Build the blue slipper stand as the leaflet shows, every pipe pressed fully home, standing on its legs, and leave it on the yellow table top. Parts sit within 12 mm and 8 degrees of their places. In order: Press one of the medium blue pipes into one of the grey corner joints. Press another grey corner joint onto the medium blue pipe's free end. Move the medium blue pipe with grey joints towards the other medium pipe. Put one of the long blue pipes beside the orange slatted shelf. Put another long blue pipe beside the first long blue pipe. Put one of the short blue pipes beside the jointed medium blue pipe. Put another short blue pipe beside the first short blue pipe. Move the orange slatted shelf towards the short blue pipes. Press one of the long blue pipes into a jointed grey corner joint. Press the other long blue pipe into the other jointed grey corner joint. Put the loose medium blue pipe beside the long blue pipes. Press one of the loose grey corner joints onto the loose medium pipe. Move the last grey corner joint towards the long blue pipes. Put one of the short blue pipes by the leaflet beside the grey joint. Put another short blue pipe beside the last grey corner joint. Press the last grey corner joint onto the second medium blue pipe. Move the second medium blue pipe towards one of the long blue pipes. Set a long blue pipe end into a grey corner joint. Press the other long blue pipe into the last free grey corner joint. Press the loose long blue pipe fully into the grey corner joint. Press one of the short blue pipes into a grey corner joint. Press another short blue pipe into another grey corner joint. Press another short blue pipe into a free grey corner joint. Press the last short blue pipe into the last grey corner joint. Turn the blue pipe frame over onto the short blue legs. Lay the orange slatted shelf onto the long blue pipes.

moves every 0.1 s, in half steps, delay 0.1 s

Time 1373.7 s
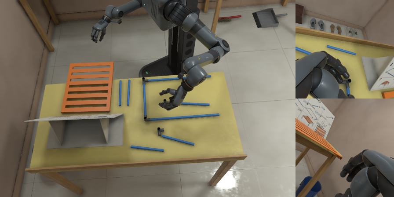C560 R402816556466582454451443434035t516521623i526572624m506572624r487540567e501798648 L507772409418549529501451587035t516479624i526428625m506428625r487460567e592774488

hold
L494502497
hold
hold
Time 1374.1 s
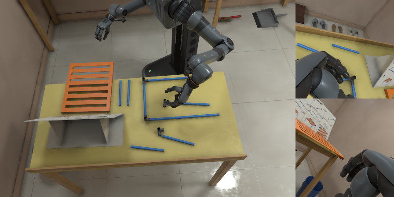C560 R404817557466582454451443434035t516521623i526572624m506572624r487540567e503798649 L509773410418550529501451587035t516479624i526428625m506428625r487460567e594774489

hold
hold
hold
R497498500t500501500 L499500499498500496500
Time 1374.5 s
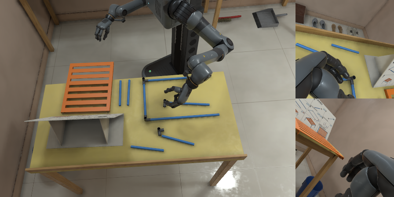C560 R404817558466582454451443434035t516521623i526572624m506572624r487540567e503798649 L509772410418550529501451587035t516479624i526428625m506428625r487460567e594774489

R496492502501502499500t501502500 L500500500495500493500
R492486503t501511498i500496499m500496499r500500498 L501500501491498486500
R487480502503504497500t500501500i500500501m500500501r500500501 L504502501486498482500
R485476502504504496500t501509498i500495499m500495499r500500499 L503502503483498477500
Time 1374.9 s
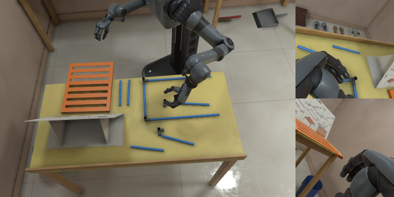C560 R403815558466583455449444434028t517526623i526570624m506571624r487540566e502799647 L509773410422557526497455589035t516479624i526428625m506428625r487460567e595772489

R482474502504506496500t500497501i500500501m500499501r500500501 L501504501481498473500
R482472502505506497500t500503500i500498500m500498500 L501504501480498471500
R482470502505506497500t499495502i500501501m500501501 L501502501480498471500
R480470504504504496500t500497501 L501504501481496473500
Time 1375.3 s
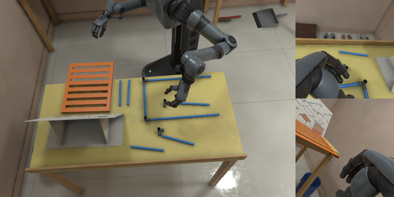C560 R399809559467585460445448435025t517527623i526569625m506569624r487540566e498802643 L511774409435574515488470595035t516479624i526428625m506428625r487460567e597767487

R480472504504504496500i500501500 L501504501481496473500
R482472502504506496500 L501506501480498471500
R482472502504506496500 L501504501480498471500
R483472504505506497500 L501506501481498473500e499484486
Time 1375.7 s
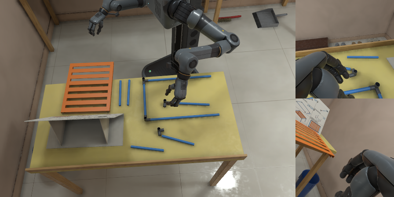C560 R395803560468588463441452436029t517524624i526570625m506569625r487540567e492803641 L512776409452588502481487597035t516479624i526428625m506428625r487460567e599761485

R480470504505506497500 L500506503480498471500e492498485
R480472504504504496500 L500506503480498471500
R482472502504504496500 L500506503481496473500
R482472502504506496500 L501508501481496473500e493488481
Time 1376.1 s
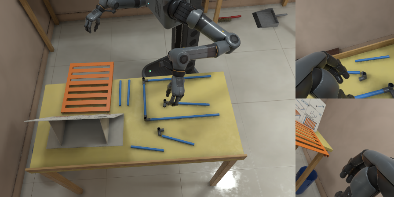C560 R391797561470590468437456436029t517524624i526570625m506569625r487540567e484804638 L513777409471595488478506597035t516479624i526428625m506428625r487460567e598759481

R482470502505506497500 L501508501480498471500e488500481
R482472502505504497500 L500508500480498471500
R482472502503504497500 L500508503481498473500
R483474504503506497500 L500508503483498474500
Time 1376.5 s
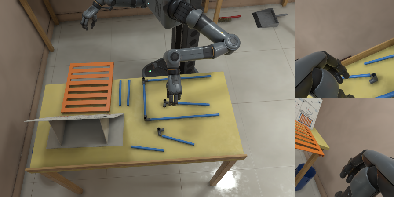C560 R387791561471592472434460437029t517524624i526570625m506569625r487540567e475804636 L514779409492596473479525595035t516479624i526428625m506428625r487460567e596756477

R486478504503504497500 L501506501485498478500
R490484502503502497500 L501504499489498485500
R494492500 L500502500495498490500
R497496500
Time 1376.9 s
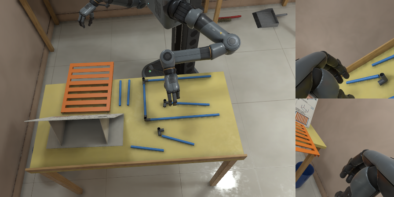C560 R384786562472593475431462438029t517524624i526570625m506569625r487540567e470804635 L514780409506593463482537591035t516479624i526428625m506428625r487460567e595752473

hold
hold
hold
R500500497 L497502500 B500500502
R500500494 L494502500500502500500 B500500505
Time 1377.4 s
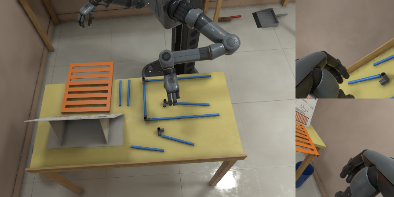C560 R384786562472593475431462438029t517524624i526570625m506569625r487540567e470804635 L514780409507593463482537591035t516479624i526428625m506428625r487460567e594752472

R501500490 L492500500 B500500509
R502500489500498500500e497502489 L490500502500502500500 B500500512
R502498486500496500500 L486500501500502500500e491490486 B500500515
R502498486 L477500501500504500500 B500500517
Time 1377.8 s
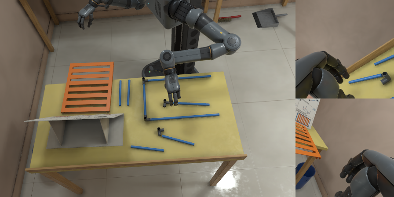C560 R385786556473593474433463436029t517524624i526570625m506569625r487540567e467804631 L517780409508593463481537591035t516479624i526428625m506428625r487460567e596751473

R501500487500498500500 L472500502500506500500 B500500519
R501502490500498500500 L466498502500506500500 B500500521
R501500493 L462498504500506500500 B500500522
R501500493500498500500 L456500504500508500500 B500500522
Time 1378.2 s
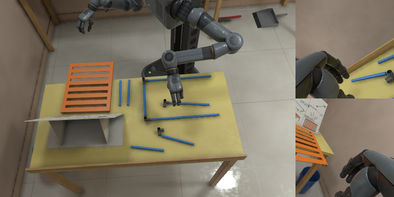C560 R386786545475593472438462431029t517524624i526570625m506569625r487540567e463804626 L520780408509593463479538590035t516479624i526428625m506428625r487460567e599750472

L453500504500510500500e478484470 B500500523
L452500503500510500500e475478467 B500500523
L453500501501508501500 B500500522
R500498503 L452500503501508501500 B500500520
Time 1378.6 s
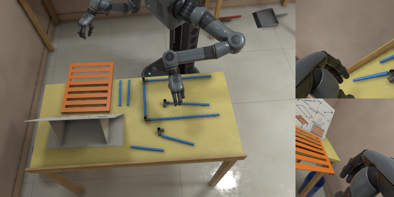C560 R389786535477593470444463426029t517524624i526570625m506569625r487540567e459804621 L521780408509593463479538590035t516479624i526428625m506428625r487460567e600746470

R499500504 L453498504499508501500 B500500518
R497500506500502500500 L456498504499508501500 B500500516
R498500509 L460498502500508500500 B500500513
R498500511500502500500 L466500502500508500500 B500500511
